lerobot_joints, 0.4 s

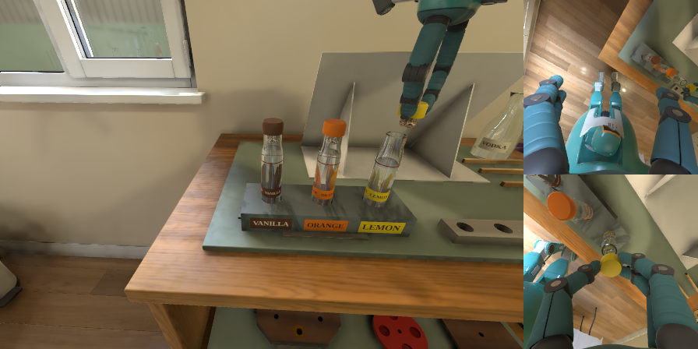R joints 105 97 -98 123 -78 77 -66, 354 -354 219, -1 -1 -100, 33 -94 1, 21, tips 0 -21 145, 12 17 146, -12 18 146. L joints 120 32 -68 71 -69 106 -20, 439 -22 426, 0 0 -100, 0 -100 0, 126, tips 0 75 145, 12 -74 147, -12 -74 147. Torso joints 483. Base. Head -27 31. Camera 188 -41 283, 76 -39 -52, -45 -89 0
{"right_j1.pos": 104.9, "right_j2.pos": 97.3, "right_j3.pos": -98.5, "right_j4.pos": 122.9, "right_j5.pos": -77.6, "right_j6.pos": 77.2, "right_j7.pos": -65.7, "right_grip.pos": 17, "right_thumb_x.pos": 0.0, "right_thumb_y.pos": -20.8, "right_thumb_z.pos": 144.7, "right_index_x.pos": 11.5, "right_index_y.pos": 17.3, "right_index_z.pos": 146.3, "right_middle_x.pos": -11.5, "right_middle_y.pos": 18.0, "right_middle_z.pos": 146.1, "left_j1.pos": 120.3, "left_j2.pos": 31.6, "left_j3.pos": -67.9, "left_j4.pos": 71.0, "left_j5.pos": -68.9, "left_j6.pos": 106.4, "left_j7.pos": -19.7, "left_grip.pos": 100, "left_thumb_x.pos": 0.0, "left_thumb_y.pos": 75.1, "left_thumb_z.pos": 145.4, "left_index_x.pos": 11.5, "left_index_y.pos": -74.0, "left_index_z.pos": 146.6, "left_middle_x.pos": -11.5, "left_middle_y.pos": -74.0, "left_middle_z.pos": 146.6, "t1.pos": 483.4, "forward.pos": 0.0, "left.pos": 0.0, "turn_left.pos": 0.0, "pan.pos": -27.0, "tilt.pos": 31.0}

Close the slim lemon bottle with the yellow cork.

{"right_j1.pos": 102.5, "right_j2.pos": 95.3, "right_j3.pos": -99.0, "right_j4.pos": 122.6, "right_j5.pos": -80.0, "right_j6.pos": 74.4, "right_j7.pos": -64.4, "right_grip.pos": 5, "right_thumb_x.pos": 0.0, "right_thumb_y.pos": 4.6, "right_thumb_z.pos": 133.1, "right_index_x.pos": 11.5, "right_index_y.pos": -3.4, "right_index_z.pos": 138.2, "right_middle_x.pos": -11.5, "right_middle_y.pos": -2.8, "right_middle_z.pos": 137.2, "left_j1.pos": 120.5, "left_j2.pos": 31.7, "left_j3.pos": -67.8, "left_j4.pos": 71.1, "left_j5.pos": -68.9, "left_j6.pos": 106.5, "left_j7.pos": -19.6, "left_grip.pos": 100, "left_thumb_x.pos": 0.0, "left_thumb_y.pos": 75.1, "left_thumb_z.pos": 145.4, "left_index_x.pos": 11.5, "left_index_y.pos": -74.0, "left_index_z.pos": 146.6, "left_middle_x.pos": -11.5, "left_middle_y.pos": -74.0, "left_middle_z.pos": 146.6, "t1.pos": 483.3, "forward.pos": 0.1, "left.pos": 0.0, "turn_left.pos": 0.0, "pan.pos": -27.0, "tilt.pos": 31.0}
